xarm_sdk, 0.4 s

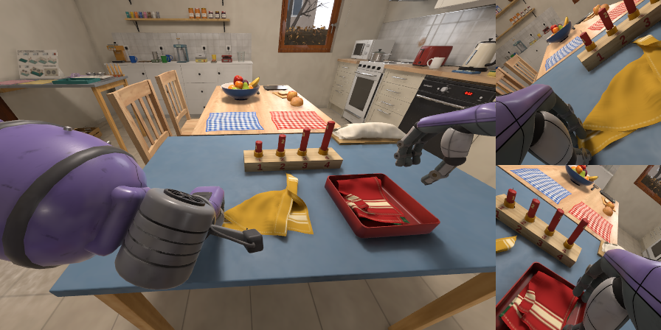R 485 -341 143, 1 0 -100, 100 0 1, 40, tips 15 19 124, 21 74 125, 4 74 125, -12 75 122. L 472 51 18, 17 0 -98, -98 -1 -17, 13, tips 15 -33 124, 21 -61 125, 4 -61 126, -12 -61 121. Base. Camera 234 -4 337, 82 -4 -57, -5 -100 0
right.set_servo_cartesian([484.6, -341.2, 143.0, 179.5, 0.0, 90.0])
right.set_gripper_position(353)
right.move_thumb(15.0, 19.3, 124.1)
right.move_index(20.8, 74.2, 125.3)
right.move_middle(4.0, 74.1, 125.3)
right.move_ring(-12.1, 74.8, 121.9)
left.set_servo_cartesian([471.9, 51.1, 17.5, -170.0, 0.1, -89.6])
left.set_gripper_position(113)
left.move_thumb(15.1, -33.1, 124.3)
left.move_index(21.0, -61.1, 125.1)
left.move_middle(4.2, -60.6, 125.5)
left.move_ring(-12.4, -61.2, 121.4)
base.move(0.0, 0.0, 0.0)

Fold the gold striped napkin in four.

right.set_servo_cartesian([482.9, -301.7, 133.7, 179.5, 0.0, 90.0])
right.set_gripper_position(357)
right.move_thumb(15.0, 18.7, 124.4)
right.move_index(20.8, 74.4, 125.4)
right.move_middle(4.0, 74.0, 125.4)
right.move_ring(-12.1, 74.6, 121.9)
left.set_servo_cartesian([475.3, 50.9, 16.5, -172.1, 0.2, -89.6])
left.set_gripper_position(390)
left.move_thumb(15.0, -13.5, 123.9)
left.move_index(21.0, -73.4, 125.1)
left.move_middle(4.2, -73.0, 125.5)
left.move_ring(-12.5, -73.5, 121.4)
base.move(-0.1, 0.0, 0.0)
